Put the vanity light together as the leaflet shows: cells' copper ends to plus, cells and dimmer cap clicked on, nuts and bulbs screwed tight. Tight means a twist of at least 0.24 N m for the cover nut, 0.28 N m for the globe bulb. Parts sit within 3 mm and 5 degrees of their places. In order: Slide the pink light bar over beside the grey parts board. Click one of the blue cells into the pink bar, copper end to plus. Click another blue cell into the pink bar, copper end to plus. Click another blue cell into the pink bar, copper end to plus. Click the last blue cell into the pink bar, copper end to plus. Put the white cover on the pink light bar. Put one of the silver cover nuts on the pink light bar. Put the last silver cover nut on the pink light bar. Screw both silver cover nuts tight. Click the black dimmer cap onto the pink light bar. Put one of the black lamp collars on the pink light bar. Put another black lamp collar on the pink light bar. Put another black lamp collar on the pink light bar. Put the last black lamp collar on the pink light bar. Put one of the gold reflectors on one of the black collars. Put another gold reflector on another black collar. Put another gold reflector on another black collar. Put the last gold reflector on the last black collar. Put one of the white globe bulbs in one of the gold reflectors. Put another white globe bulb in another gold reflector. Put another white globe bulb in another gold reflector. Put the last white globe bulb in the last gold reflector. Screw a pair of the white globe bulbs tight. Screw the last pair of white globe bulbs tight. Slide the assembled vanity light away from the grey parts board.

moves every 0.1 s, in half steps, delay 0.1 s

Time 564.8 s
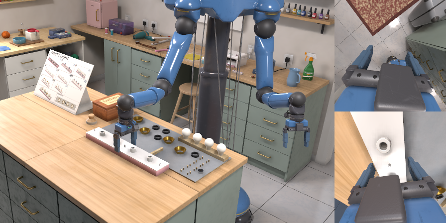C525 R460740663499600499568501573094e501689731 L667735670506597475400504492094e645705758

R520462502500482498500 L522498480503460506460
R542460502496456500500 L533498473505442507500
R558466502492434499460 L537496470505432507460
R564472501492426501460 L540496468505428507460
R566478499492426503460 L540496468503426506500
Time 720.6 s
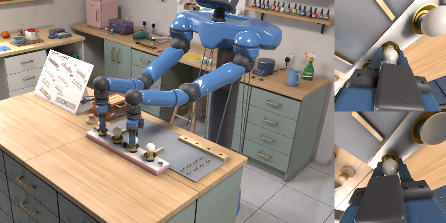C525 R429729690500600500498500400043e476690752 L470729654500600500467500406043e535681699

R502500500500618500500 L500500502500618500500
R502500500500618500500 L500500502500618500500
R502500500500616500500 L502500504500618500500
R502500500500616500500 L502500504500618498500
R502500500500618500500 L502500504502618498500
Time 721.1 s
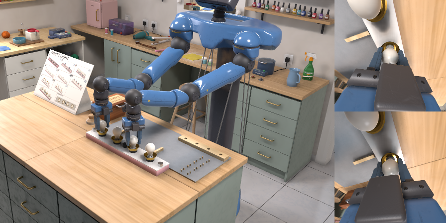C525 R428729690500600500409500458043e476690752 L470729653500600500401500488043e535681699

R502500502500618502500 L504500504502618498500
R502500502502618500500 L504500504500618498500
R502500502502618500500 L504500504500618498500
R502500502500618502500 L506500505500618498500
R502500502500618502500 L506500503500616498500
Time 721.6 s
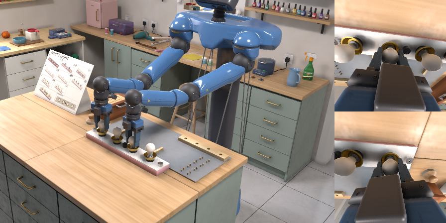C525 R428729690500600500422500563043e475690752 L469729654499600500446500584043e535681699

R502500502502618500500 L506500503500616498500
R502500502502618500500 L506500503500618498500
R502500502502618502500 L508500501500618498500
R502500502502618502500 L508500501500618498500
R502500502502618500500 L506500501500618498500
